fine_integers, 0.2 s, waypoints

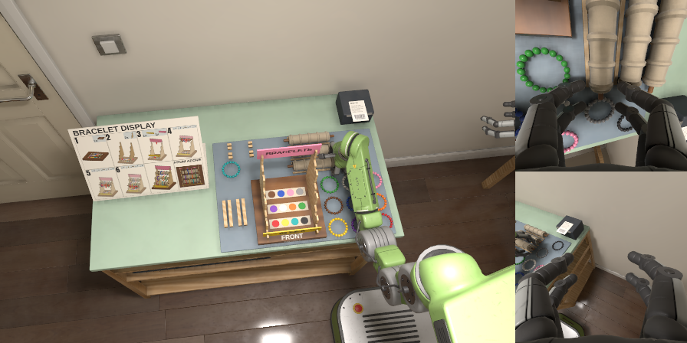R 579 -216 324, 69 33 -64, 44 -90 1, 78, tips 19 -47 147, 18 47 147, -18 47 146, -18 -47 147. L 610 242 55, 27 0 -96, 96 -1 27, 46, tips 18 31 146, 18 -31 147, -18 -31 146, -18 31 146. Base. Camera -45 622 1474, 41 -6 -91, -12 -99 1
57946,-21589,32405,-26219,-6149,-12338,7843,1860,-4732,14672,1842,4711,14691,-1842,4708,14637,-1842,-4685,14652,61029,24209,5472,20845,20714,2906,4583,1844,3071,14625,1842,-3112,14659,-1842,-3116,14643,-1842,3062,14639,0,0,0

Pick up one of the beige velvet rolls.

57961,-21568,32402,-26218,-6143,-12320,7875,1859,-4703,14666,1842,4701,14688,-1842,4790,14631,-1842,-4718,14652,61505,24236,3816,20823,20694,2947,2964,1844,2110,14625,1842,-2099,14659,-1842,-2110,14643,-1842,2056,14639,0,-3,0
